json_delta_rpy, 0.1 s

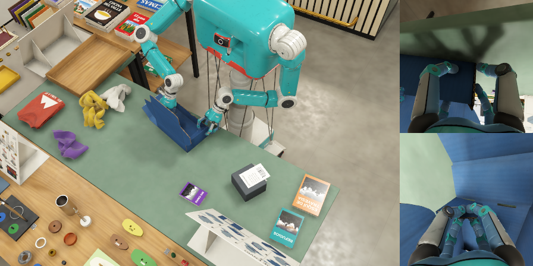R 444 -120 48, 44 -3 -90, -57 76 -31, 0, tips 0 -6 123, 7 0 122, 0 8 123, -7 0 123. L 354 89 34, 59 -10 -80, -58 64 -50, 51, tips 0 32 122, 28 0 121, 0 -32 121, -28 0 121. Base. Camera 994 894 1501, -34 -46 -82, -72 69 -8

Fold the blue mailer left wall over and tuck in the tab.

{"left": {"position": {"x": -1.3, "y": 1.7, "z": -0.3}, "rotation": {"roll": 0.6, "pitch": 2.9, "yaw": -0.5}, "grip": 0.43}}
